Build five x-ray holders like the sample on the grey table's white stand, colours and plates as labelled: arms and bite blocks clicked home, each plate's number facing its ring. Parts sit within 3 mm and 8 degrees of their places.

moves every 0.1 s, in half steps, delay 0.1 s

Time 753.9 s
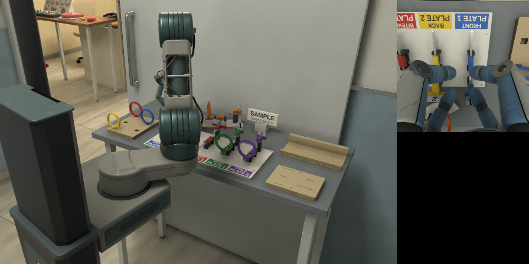C528 R477638570501600499474501597036t500472657i528500658m500528658r472500658e486553502

R417512577
R417512577503500501500
R418510575
R418510575
R418512575501500502500
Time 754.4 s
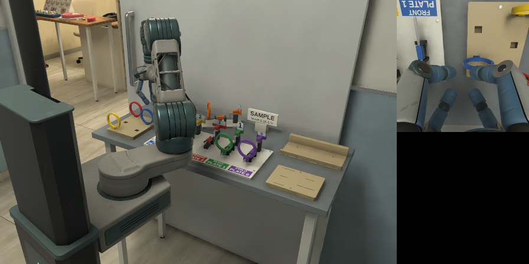C528 R455640591501600499474501597036t500472657i528500657m500528658r472500658e473561523

R421512572
R429510567
R447506550503500501500
R467504530
R486500512
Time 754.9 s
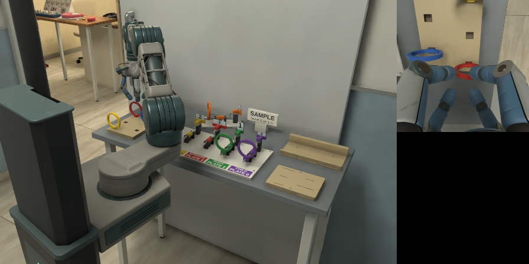C528 R435643609500600499474501597036t500472657i528500657m500528658r472500658e459570542

hold
hold
hold
R502508499
R502518499
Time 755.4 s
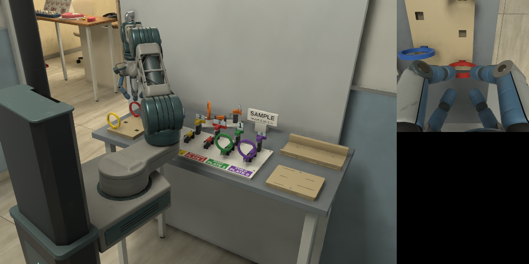C528 R433643610500600500475500597036t500472657i528500657m500528658r472500658e458571543

R501532497e504512499
R501544497e504516502
R502550499e502518506
R500552500
R500550500
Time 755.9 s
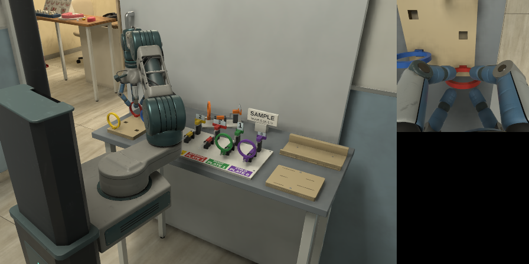C528 R434654610500600500475500597036t500472657i528500657m500528658r472500658e458575544

R500548500
R500536500
R500524500
R502510499
hold
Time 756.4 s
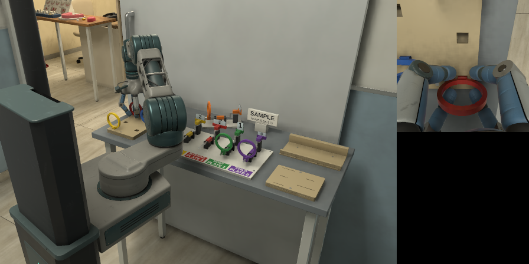C528 R433663610500600500475500597036t500472657i528500657m500528658r472500658e458578546

hold
hold
Rt500505500i495500500m500494500r506500500
hold
Rt500505500i495500500r506500500
Rt500505500i495500500m500494500r506500500
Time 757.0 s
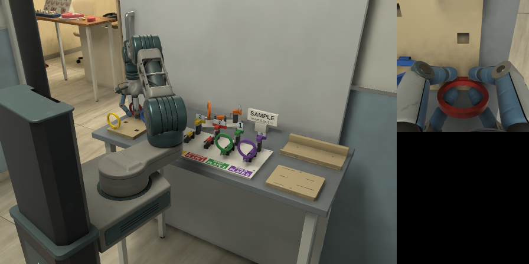C528 R434664610500600500475500597029t500476657i525500658m500524658r476500658e458578545

Rt500505500i495500500m500494500r506500500
Rt500505500i495500500m500494500r506500500
Rt500505500i495500500m500494500r506500500
Rt500505500i495500500m500494500r506500500
Rt500501500i499500500m500498499r503500499
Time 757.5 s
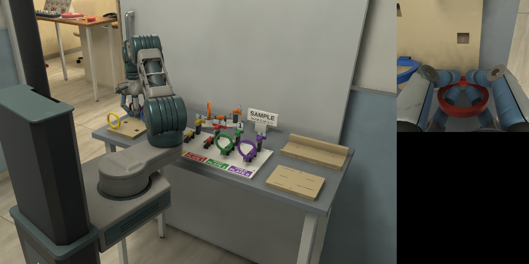C528 R434664610500600500475500597016t500482658i518500658m500517658r483500658e458578545

Rt500510495i485500492m500484491r516500491
Rt500519488i472500481m500471480r529500480
Rt500525483i464500473m500464473r537500472
Rt500521486i470500477m500469476r533500475
Rt500519487r531500476
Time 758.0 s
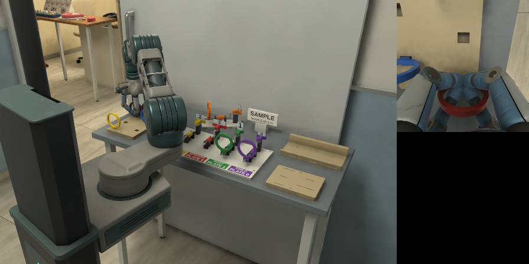C528 R434663610500600500475500597003t500488655i512500655m500511655r490500655e458577545

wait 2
R498494501
R498484501
R499464498
R501446497
R508432490
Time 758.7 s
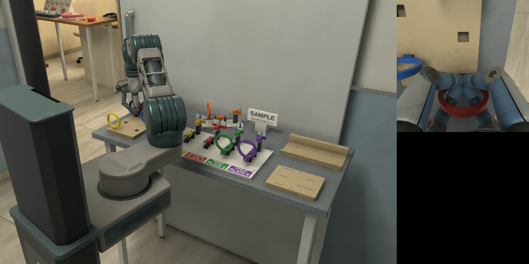C528 R434660610500600500475500597003t500488655i512500655m500511655r490500655e458576545

R515426483
R523432473
R530442463500502500500
R541454453
R549462443
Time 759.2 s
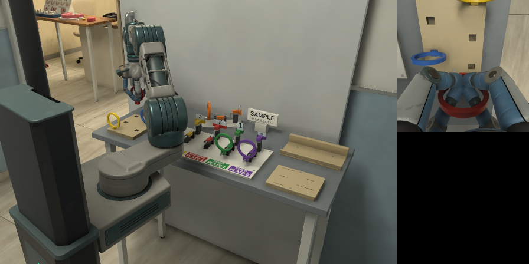C528 R438642604500600501475499597003t500488655i512500655m500511655r490500655e462567537

R555474434
R559484427
R565494420
R568502418
R570510417
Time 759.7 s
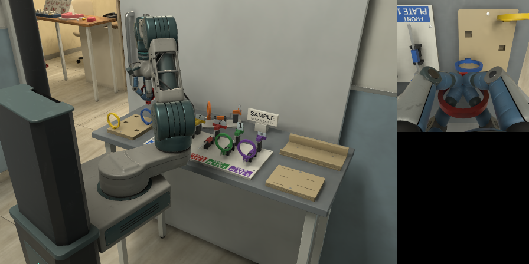C528 R453636586500600501475499597003t500488655i512500655m500511655r490500655e474557518

R571514416
R570518417
R570520417
R570520417
R570520417
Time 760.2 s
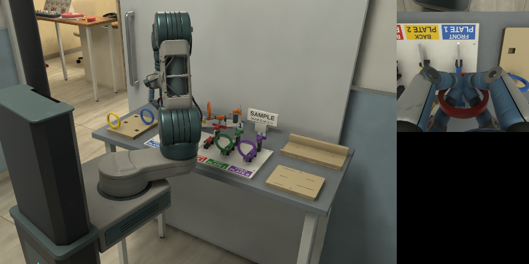C528 R474641562500600501475499597003t500488655i512500655m500511655r490500655e487551492

R570522417
R568522418
R568524418
R566530419
R560540428
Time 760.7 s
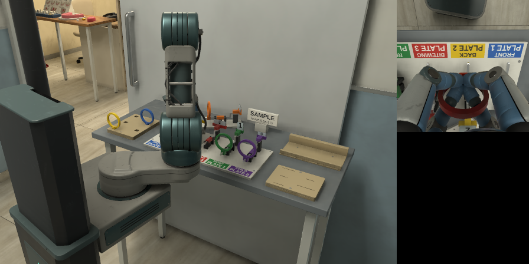C528 R490647541500600501475499597003t500488655i512500655m500511655r490500655e491549477

R549546440
R532540462
R515530483
R504518495
hold
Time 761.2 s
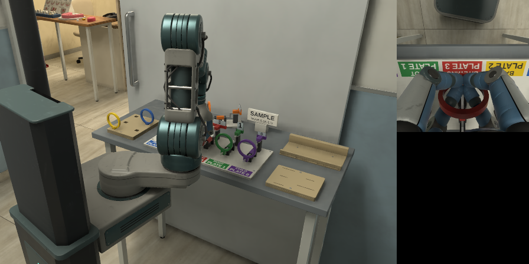C528 R501657528500600500475500597003t500488655i512500655m500511655r490500655e493549471

hold
hold
R501498502503500498500
R503498505507500496500
R504498507506500498500
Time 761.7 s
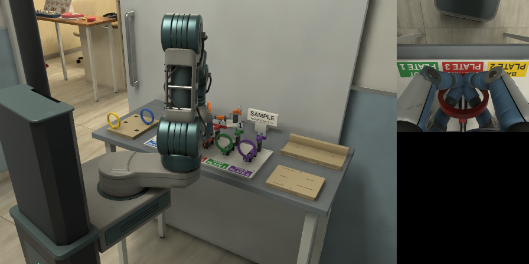C528 R502658528501600502475498597003t500488655i512500655m500511655r490500655e493549471

R507498510504500499500
R508498512
R508500512
R505500511
R505500511
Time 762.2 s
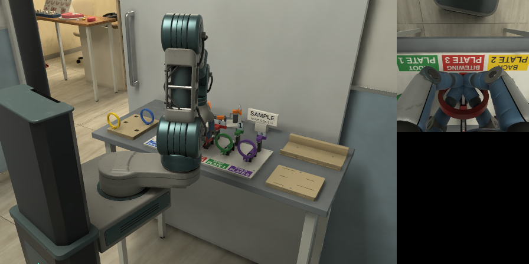C528 R503658531502600504475496597003t500488655i512500655m500510655r490500655e493549471

hold
hold
hold
R503500505
R507500510e504506502
R507500514
